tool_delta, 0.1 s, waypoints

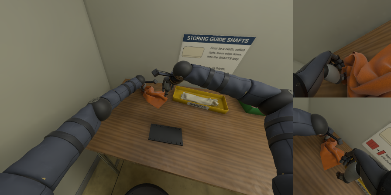R 110 370 457, -7 100 0, 0 0 100, 30, tips 15 24 124, 21 69 125, 4 69 125, -12 70 121, -28 71 110. L -28 505 668, 0 98 19, 0 19 -98, 20, tips 15 -30 124, 21 -64 125, 4 -65 125, -13 -64 122, -28 -66 110. Base. Head 0 42. Camera 1374, 0 67 74, 100 0 0

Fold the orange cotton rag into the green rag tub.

R500501501500500499499t500500500i500499500m500499500r500499500l500500500 L500504501500500500494t500497500i500505500m500505500r500504500l501504500 B500500500 E500502
